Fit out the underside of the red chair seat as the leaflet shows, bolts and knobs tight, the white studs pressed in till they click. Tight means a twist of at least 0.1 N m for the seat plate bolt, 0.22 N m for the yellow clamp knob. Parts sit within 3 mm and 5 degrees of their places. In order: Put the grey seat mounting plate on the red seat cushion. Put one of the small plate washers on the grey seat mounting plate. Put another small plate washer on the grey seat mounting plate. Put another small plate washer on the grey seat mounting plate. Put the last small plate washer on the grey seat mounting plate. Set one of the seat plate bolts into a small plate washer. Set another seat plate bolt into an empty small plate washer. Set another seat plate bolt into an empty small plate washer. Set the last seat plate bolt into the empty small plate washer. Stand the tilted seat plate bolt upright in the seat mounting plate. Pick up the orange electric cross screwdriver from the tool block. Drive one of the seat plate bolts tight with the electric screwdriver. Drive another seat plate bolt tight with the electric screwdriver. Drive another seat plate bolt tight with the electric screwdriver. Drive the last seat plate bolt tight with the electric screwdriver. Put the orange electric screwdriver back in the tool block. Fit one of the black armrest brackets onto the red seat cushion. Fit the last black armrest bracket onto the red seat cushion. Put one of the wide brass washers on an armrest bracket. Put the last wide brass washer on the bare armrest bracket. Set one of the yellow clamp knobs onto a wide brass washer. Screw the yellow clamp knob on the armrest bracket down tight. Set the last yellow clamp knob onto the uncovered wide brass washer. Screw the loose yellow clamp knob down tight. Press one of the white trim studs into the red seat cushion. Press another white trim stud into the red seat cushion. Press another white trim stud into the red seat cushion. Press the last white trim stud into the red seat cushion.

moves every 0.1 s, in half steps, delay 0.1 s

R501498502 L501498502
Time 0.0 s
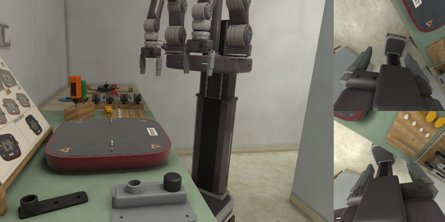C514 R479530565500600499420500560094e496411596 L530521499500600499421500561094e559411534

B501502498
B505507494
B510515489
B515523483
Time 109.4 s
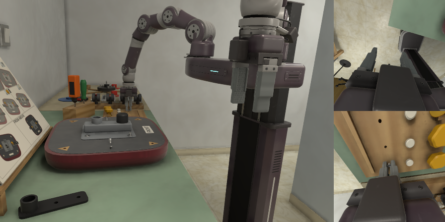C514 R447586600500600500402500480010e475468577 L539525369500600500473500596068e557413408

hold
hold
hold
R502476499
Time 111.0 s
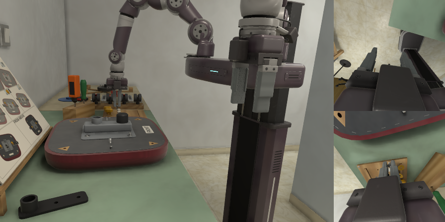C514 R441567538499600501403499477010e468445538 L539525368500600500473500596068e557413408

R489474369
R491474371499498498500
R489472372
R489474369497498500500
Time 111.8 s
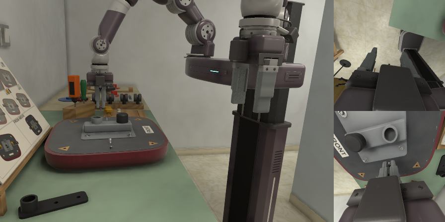C514 R435555479500600501403500475010e474442498 L539525368500600500473500596068e557413408

R490490373
R491522391497498500500
R494550414
R495556448
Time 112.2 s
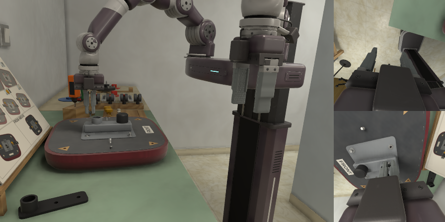C514 R434559455500600501404500474010e475453486 L539525368500600500473500596068e557413408

R498546474
R501528494
R501516502
hold
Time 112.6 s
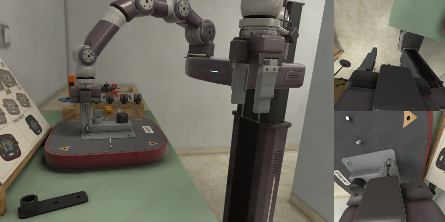C514 R433566452500600500404500473010e474460483 L539525368500600500473500596068e557413408

hold
hold
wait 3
R501498504
hold
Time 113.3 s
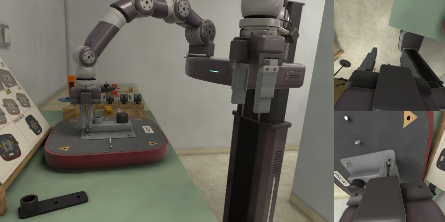C514 R433567452500600500404499473010e474461483 L539525368500600500473500596068e557413408

hold
hold
R500508503
R500518503
R501518502
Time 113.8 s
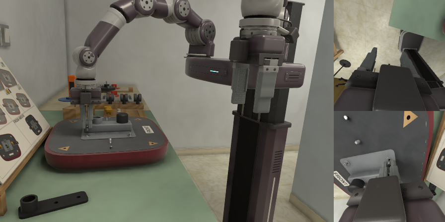C514 R433568452500600500404499473010e473462483 L539525368500600500473500596068e557413408

R502512503
R502506503
hold
R501498502
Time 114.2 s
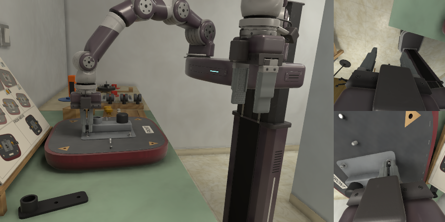C514 R433571452500600500404499473010e473464483 L539525368500600500473500596068e557413408

hold
hold
R500500503
R500502503
R500504503
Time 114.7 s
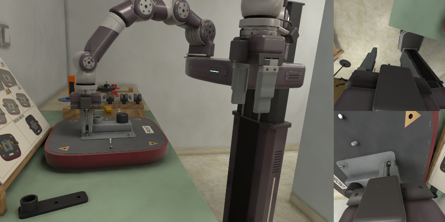C514 R433571452500600500404499473010e473464483 L539525368500600500473500596068e557413408

R501504502
R501504502
R501506502
R501508502
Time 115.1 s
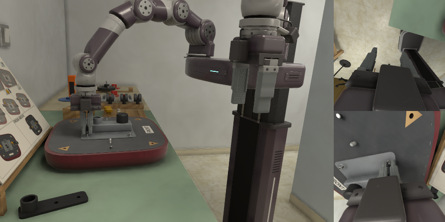C514 R433573452500600500404499473010e473465483 L539525368500600500473500596068e557413408

R501506502
R501498502
R500498503
hold
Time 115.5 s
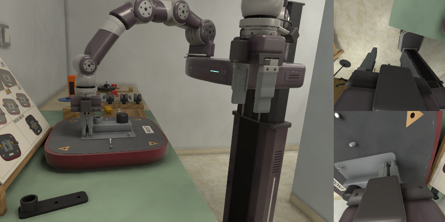C514 R433573452500600500404500473010e473466483 L539525368500600500473500596068e557413408

hold
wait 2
R500498503500500500510
hold
hold
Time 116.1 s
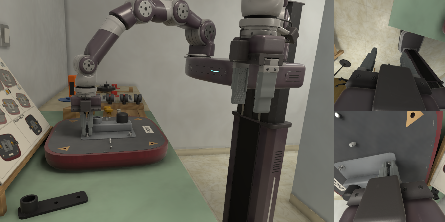C514 R433573452500600500404500473020e473466483 L539525368500600500473500596068e557413408

hold
R501498502
R502484503
R505464506
